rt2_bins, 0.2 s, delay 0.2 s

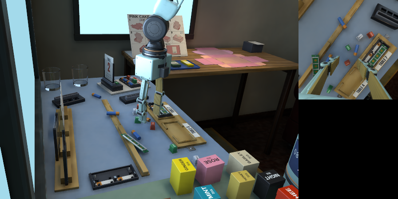R 693 -176 926, 0 -2 -100, -67 -74 2, 77. Base. Camera 771 754 1402, -7 -91 -41, -100 5 7

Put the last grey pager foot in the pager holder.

0 145 171 128 127 128 166 143 128 128 128
